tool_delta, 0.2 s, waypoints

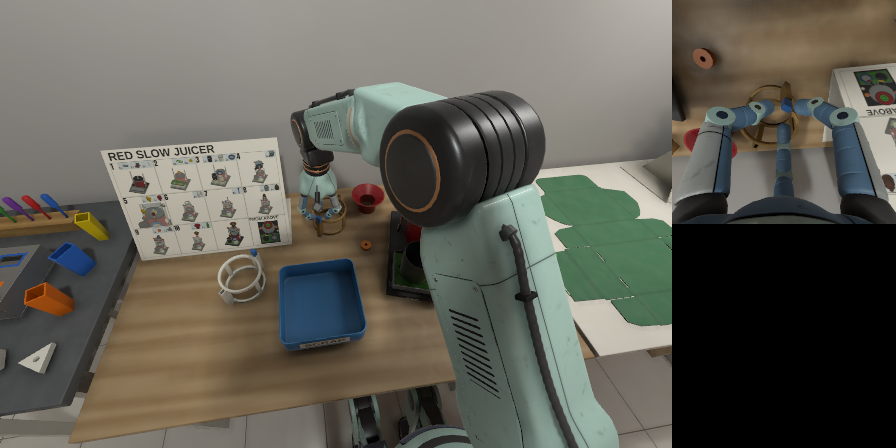R -44 534 474, 0 100 0, -88 0 47, 27, tips 0 -22 146, 19 11 147, -19 11 146. Base. Head -8 51. Camera 644, 0 78 63, 100 0 0

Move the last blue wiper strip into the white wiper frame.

R500500507500500500499t500500500i500500500m500500500 B500500500 E501500
